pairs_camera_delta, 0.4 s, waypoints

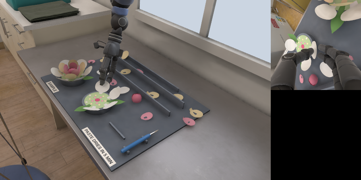R -141 -43 995, -27 96 10, 14 -7 99, 12, tips 0 -18 177, 15 17 178, -15 16 178. Base. Camera 634, 3 -80 -60

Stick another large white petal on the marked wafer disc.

position x=+0 y=-9 z=-1 rotation rx=-0.8 ry=+0.0 rz=+0.2 grip=+8 thumb thumb_x=+0 thumb_y=-4 thumb_z=+0 index index_x=+0 index_y=+4 index_z=+0 middle middle_x=+0 middle_y=+4 middle_z=+0 | base forward=+0 left=+0 turn_left=+0.0
